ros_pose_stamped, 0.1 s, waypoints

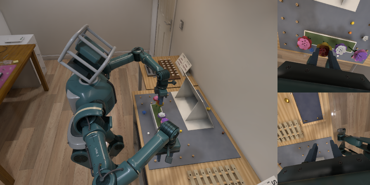R 369 -379 220, 0 0 -100, -100 -3 0, 42. L 454 46 187, 0 0 -100, 0 -100 0, 30. Base. Camera 174 -807 1000, 12 76 -64, 99 -14 2
right_pose: {position: {x: 0.3688, y: -0.3793, z: 0.2204}, orientation: {x: -0.716, y: 0.698, z: -0.001, w: 0.002}}
right_gripper: {position: 0.0420}
left_pose: {position: {x: 0.4537, y: 0.0462, z: 0.1867}, orientation: {x: -1.000, y: 0.001, z: 0.002, w: 0.000}}
left_gripper: {position: 0.0299}
base: {forward: 0.0000, left: 0.0000, turn_left: 0.000}

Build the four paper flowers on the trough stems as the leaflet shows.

right_pose: {position: {x: 0.3688, y: -0.3796, z: 0.2204}, orientation: {x: -0.716, y: 0.698, z: -0.001, w: 0.002}}
left_pose: {position: {x: 0.4538, y: 0.0463, z: 0.1874}, orientation: {x: -1.000, y: -0.005, z: 0.001, w: 0.000}}
left_gripper: {position: 0.0372}
base: {forward: 0.0002, left: -0.0001, turn_left: 0.000}
